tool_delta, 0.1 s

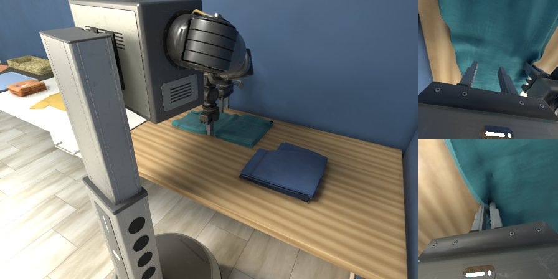R -2 643 1107, 3 100 4, 52 -5 85, 10. L 71 569 1221, 0 100 0, -53 0 -85, 46. Base. Camera 1460, -1 53 85, 100 1 0

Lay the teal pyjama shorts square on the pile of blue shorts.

R499500500500500500497 L500500500 B500500500
